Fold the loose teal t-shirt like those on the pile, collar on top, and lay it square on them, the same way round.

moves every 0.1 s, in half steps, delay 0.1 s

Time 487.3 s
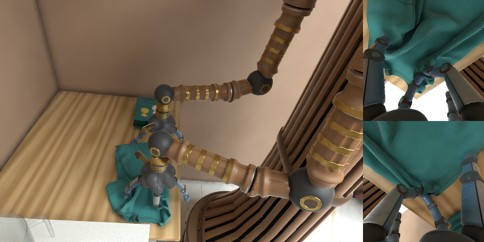C539 R502698449500600497497503600001t500488675i629500671m500509674r384500677e603617477 L504696380500600499497501600002t500512675i616500677m500490673r385500677e601616343

Rt500503498i504500497m500497498r492500496 L501504502t500498499i508500496m500504498r492500497
Rt500496501i510500493m500505502r483500491 L501504502t500506503i520500489m500494503r483500491
Rt500489503m500514505r477500487 Lt500513504i522500487m500486505r478500487
Rt500491503i516500487m500512505r480500487 L502502499t500510503i520500487m500488505r480500486
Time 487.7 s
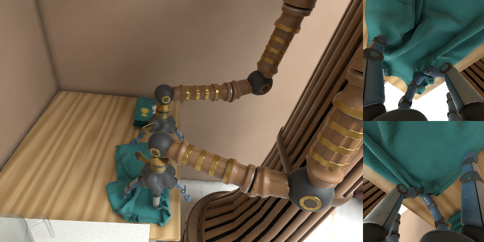C539 R502698449500600497497503600006t500486676i633500669m500511675r373500671e603617477 L504697380500600499497501600008t500515676i629500670m500488675r373500672e601616343

Rt500489502i512500490m500513503r486500489 Lt500511502i513500490m500487503r486500489
Rm500508501r492500493 L501500502t500508500m500490501r491500493
Ri503500497 Lr495500496
Lt500502500i501500499
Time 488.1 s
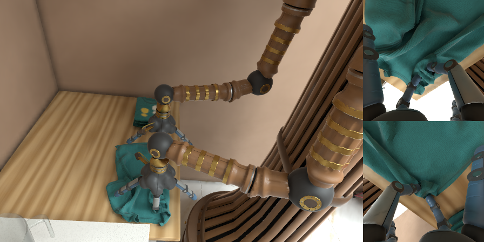C539 R502698449500600497497503600032t500474679i646500658m500526679r355500659e603617477 L504698380500600499497501600036t500529679i645500658m500473678r355500658e601616343

hold
Rt500497500m500503500 Lt500503500m500496500
Rt500496500m500504500 Lt500504500
Li502500498
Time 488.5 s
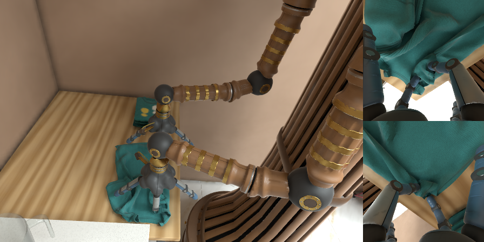C539 R502698449500600497497503600037t500472679i646500658m500528679r354500658e603617477 L504698380500600499497501600043t500531679i644500659m500469678r354500657e601616343

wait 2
Li503500497
R503498500 L503498500
R503492500 L503492500
R503486500 L503486500
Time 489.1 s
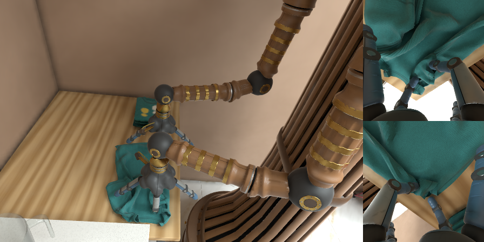C539 R503698449500600497497503600042t500469679i646500657m500531679r354500658e603617477 L504698380500600499497501600047t500534679i644500660m500467678r354500657e601616343

R503482500 L504480502
R504482502 L506476500
R504480502 L507476499
R505478503 L508476501501500502500
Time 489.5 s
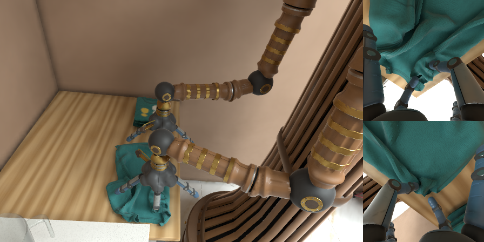C539 R503694449500600497497503600042t500469679i646500657m500531679r354500658e604617477 L505693380500600499497501600047t500534679i644500660m500467678r354500657e602616342

R507480505500500503500 L511478501500500503500
R508480503500500506500 L513478499500500506500
R514482504500500506500 L517480501501500510500
R515484505499500508500 L521482500501500510500
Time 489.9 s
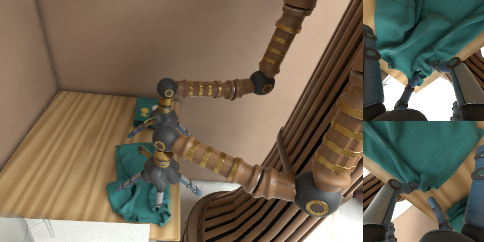C539 R504690450498600497497503600042t500469679i646500657m500531679r354500658e608617478 L507688380496600500497500600047t500534679i644500660m500467678r354500657e606615337

R512488505499500508500 L520486501501500510500e518490460
R512492505499500508500 L518490503502500509500
R507494502 L511494501
R504498502
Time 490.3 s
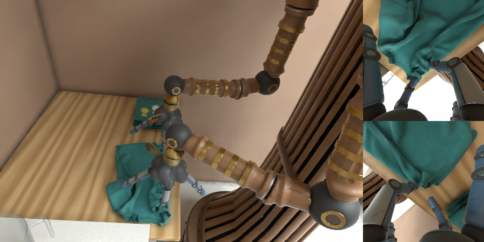C539 R507688451492600496497504600042t500469679i646500657m500531679r354500658e613617480 L511686380489599500497499600047t500534679i644500660m500467678r354500657e609613330

hold
hold
R510500496m500499500 L511502504498502501500i502500498
R517502493t500503499i498500502m500495498r502500502 L522504504t500497499i501500499m500504499r502500501
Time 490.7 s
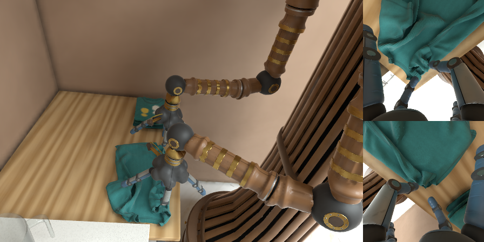C539 R507688451492600496497504600042t500469679i646500657m500531679r354500658e614617480 L510686380489599501497499600047t500534679i644500660m500467678r354500657e610613329

R523504490500498500500t500502500i501500500m500498500r499500500 L528504505500502500500t500498500i502500498m500501500r499500500
R525506492500496500500t500502499i499500501m500497499r501500501 L528506505500504500500t500498499m500503499r500500501
R525506492500496500500t500505498i496500503m500492497r504500503 L527508506t500495498i500500499m500508497r503500503
R523506490t500503501i500500499m500497501r500500499 L527508506499504498500t500497501i504500497m500503501r501500500
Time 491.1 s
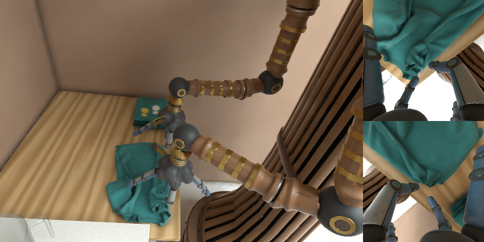C539 R511689449492600496495503600036t500472678i645500659m500528678r355500659e618617481 L516687381489599500499500600042t500531678i642500661m500469678r353500657e612612326

R522508489500496500500t500501500i502500498m500499500r497500498 L527508506499504498500
R520508490t500498502i506500494m500503502r494500494 L525510504500504500500t500498501m500501502
R517508493500496500500t500499500i506500495m500501500 L521510506500504500500t500495500m500504500
R513510494500496500500t500503499i504500496m500495498r500500499 L515512505497504500500t500495500m500505500
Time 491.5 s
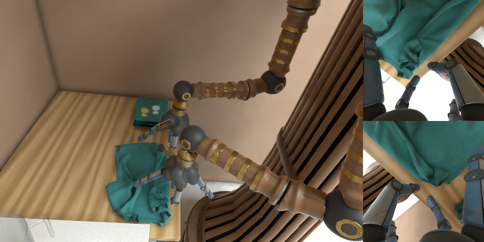C539 R515691446492600496493503600033t500473679i641500662m500525678r356500659e620617482 L521690382489599500502500600035t500527679i644500659m500473679r360500663e614611323

R508512493t500502500i505500496m500499501r498500499 L510514505t500496500m500505500e495500494
R503512495498498501500t500501500m500499500r499500500 L504514505500502500500t500497499i501500499m500505498r495500495
R500514497t500505498i497500502m500493497r503500503 L501516502t500498500m500502500r494500495
R502516499t500500501i500500499m500501500r501500500 L501518502t500496498m500505497r495500496
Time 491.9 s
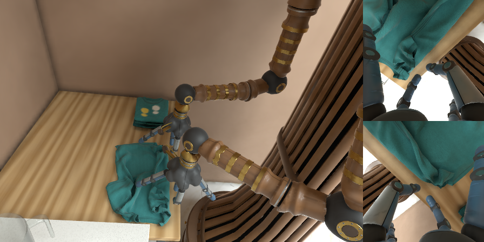C539 R517694445492600496491504599029t500475678i646500658m500523678r354500657e621617482 L523693383489599499504501600024t500522678i644500659m500479678r360500663e613611323

R500514497t500503499i499500501m500495498r501500501 L501516502t500500501i502500498m500499501r495500495
R500512497t500499502i503500497m500503503r497500498 L498512501i503500497
R499508498t500502499i501500500m500499500r499500500 L496508501
R496504498t500507497i495500504m500492496r503500503 L493504501
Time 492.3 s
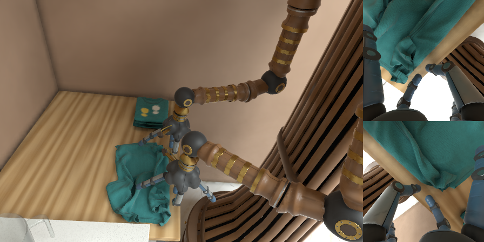C539 R516697444492600496491504599024t500477678i645500658m500521678r354500658e620617482 L522697383490599499504501600023t500522679i644500660m500479678r355500658e613611324

R489500499t500500501i501500500m500501501r500500499 L487500501
R486500499t500498502 L480500499
R484500500 L475500498
R482500500i504500496 L475500498
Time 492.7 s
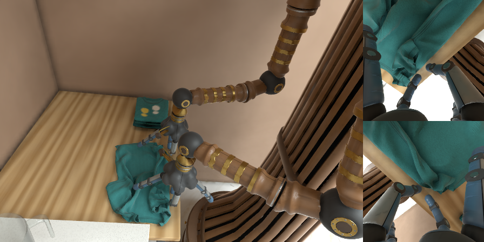C539 R514698444492600496490504599023t500478679i643500660m500521678r356500658e617617481 L518697383490599499504501600024t500522679i644500660m500478679r354500657e611612327

R479500500r499500500 L473498500
R482498500m500501500 L475498498
R484498500i504500496 L477498499e484504512
R486498499i503500497 L480498499
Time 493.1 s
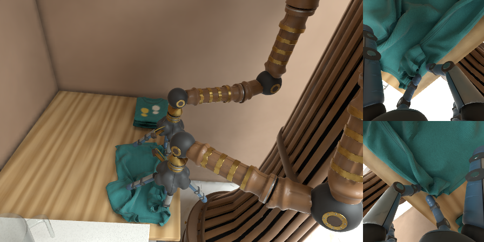C539 R509698444492600495491504599025t500478679i642500661m500522679r353500657e613617480 L512697383490599499504501600024t500522679i644500660m500478679r354500657e608614331

R486498499 L482498497
R487498501 L482498497
R487500501i503500497 L483498499
R487500501 L483498499
